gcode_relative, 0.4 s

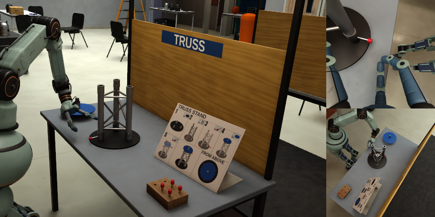R 364 81 785, -9 -67 -74, -89 38 -24, 72, tips 0 -113 127, 8 5 147, -8 5 147. Base. Camera -548 -1309 1484, 70 63 -33, 68 -73 6

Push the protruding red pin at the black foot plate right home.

G91 G1 X24.8 Y-11.3 Z4.7 A-4.5 B20.9 C7.4 S72.5
